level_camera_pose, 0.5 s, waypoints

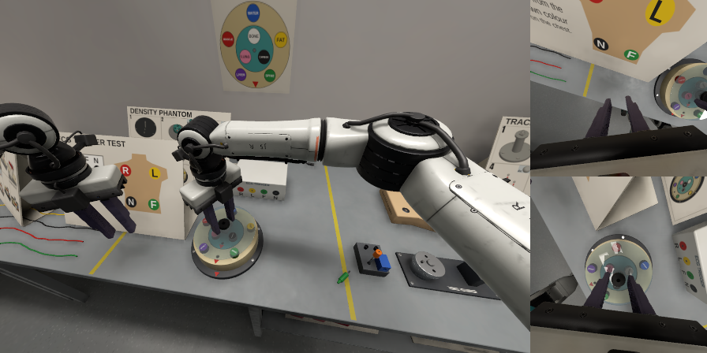R -114 412 280, 0 100 0, 63 1 78, 41. L -348 375 236, 0 100 0, 95 0 32, 33. Base. Head 0 41. Camera 513, 0 66 75, 100 0 0
R472603320500600500563501578041 L413594309500600500595500532033 B500500500 E500500

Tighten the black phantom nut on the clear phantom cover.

R472603320500600500562500579018 E499501
